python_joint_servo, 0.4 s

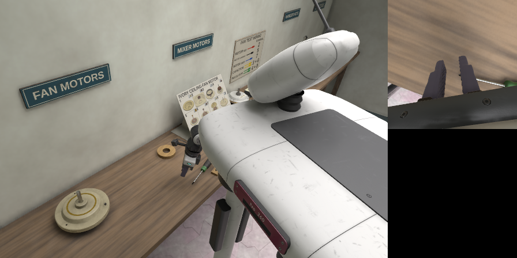R joints 67 86 -95 141 -100 75 16, 575 71 84, 13 22 -97, 86 -52 0, 22. Torso joints 649. Base. Camera -200 433 919, 73 -38 -57, -43 -90 5
arm.servo_j([1.162, 1.508, -1.653, 2.458, -1.743, 1.315, 0.282])
arm.gripper.move(0.022)
torso.move(0.649)
base.move(0.000, 0.000, 0.000)

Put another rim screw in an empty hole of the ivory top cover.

arm.servo_j([1.378, 1.587, -1.666, 2.389, -1.638, 1.367, 0.065])
